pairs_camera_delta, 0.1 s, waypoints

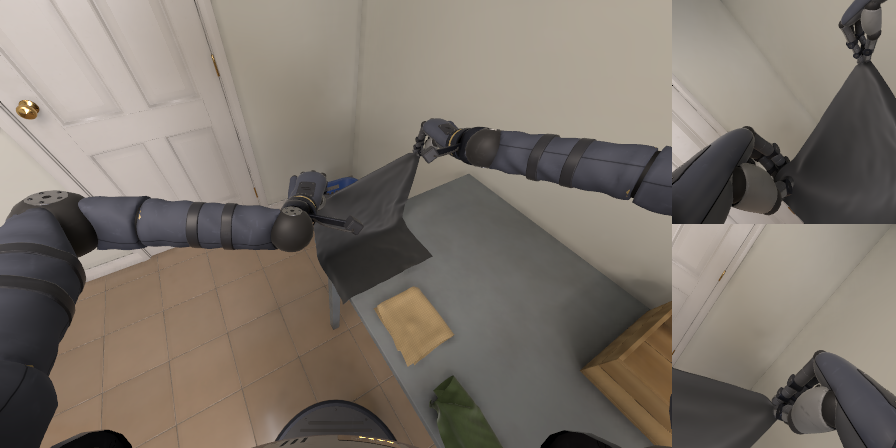R 220 -197 703, -13 22 97, -24 -95 18, 0, tips 13 41 125, 20 50 125, 4 50 126, -13 47 122, -28 49 109. L -37 -62 634, 6 16 99, -9 98 -15, 0, tips 15 -44 122, 22 -56 125, 4 -55 124, -13 -51 122, -28 -53 109. Base. Head 0 50. Camera 712, 0 -64 -77

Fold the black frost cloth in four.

R: position x=-14 y=-1 z=+39 rotation rx=+1.2 ry=-0.8 rz=-0.1 grip=+1 thumb thumb_x=+4 thumb_y=+19 thumb_z=-7 index index_x=-1 index_y=-11 index_z=-4 middle middle_x=+1 middle_y=-6 middle_z=-3 ring ring_x=+0 ring_y=+0 ring_z=+0 little little_x=+0 little_y=+1 little_z=+0 | L: position x=-15 y=-1 z=+40 rotation rx=+0.8 ry=-1.4 rz=-1.4 thumb thumb_x=+2 thumb_y=-9 thumb_z=-4 index index_x=-1 index_y=+7 index_z=-3 middle middle_x=+0 middle_y=+2 middle_z=-1 ring ring_x=+0 ring_y=+0 ring_z=+0 little little_x=+0 little_y=+0 little_z=+0 | base forward=+0 left=+0 turn_left=+0.0 | head pan=+0.0 tilt=+0.2
